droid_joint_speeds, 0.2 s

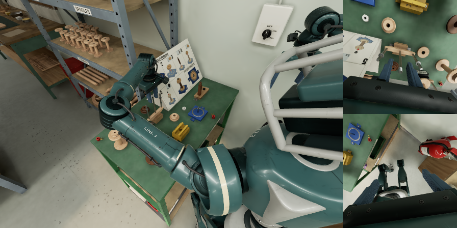R joints 149 44 -108 113 -43 98 -114, 310 -166 334, 0 0 -100, 0 -100 0, 110. L joints 117 48 -117 78 -71 88 -112, 529 331 168, 0 0 -100, -67 74 0, 34. Torso joints 363. Base. Camera -86 329 711, 66 -10 -74, -19 -98 -4

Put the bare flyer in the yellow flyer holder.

[0.00, 0.00, 0.00, 0.00, 0.00, 0.00, 0.00, 0.00, 0.00, 0.00, 0.00, 0.00, 0.00, 0.00, 0.00, 1.00, 0.000, 0.000, 0.000, 0.00]
